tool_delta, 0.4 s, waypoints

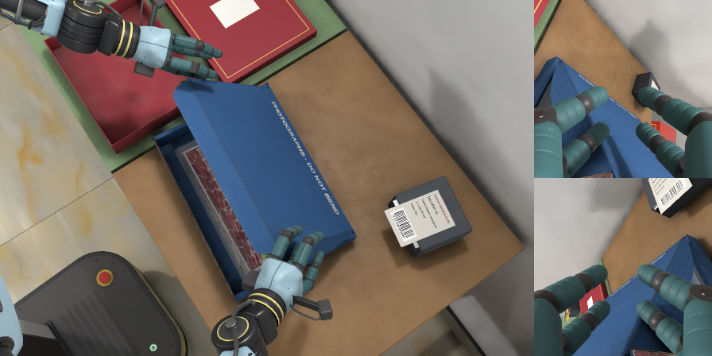R 74 980 197, 46 50 73, 5 81 -58, 24, tips 18 -21 131, 19 20 131, -19 20 131, -19 -20 131. L -96 978 519, 87 50 -3, 45 -81 -38, 25, tips 19 21 131, 19 -20 131, -19 -20 131, -19 20 131. Base. Camera 1221, 1 95 30, 100 -1 0

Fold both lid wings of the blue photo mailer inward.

R504504498500502504500t500500500i500501500m500499500r500499500 L504496498501501496501t500500500i500499500m500500499r500500500 B500500500
